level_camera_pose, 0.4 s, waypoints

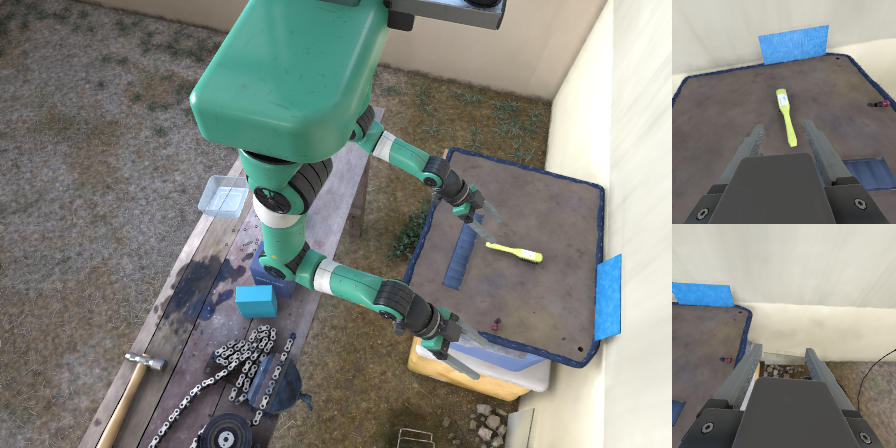R 293 981 253, 75 59 -30, -37 1 -93, 63. L 421 1084 619, 73 60 -33, -41 0 -91, 59. Base. Camera 1788, 0 86 51, 100 0 0
R573745313575559470463501407063 L605771405573560467459500409059 B500500500

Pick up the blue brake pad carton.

L604760411559561448434500425059
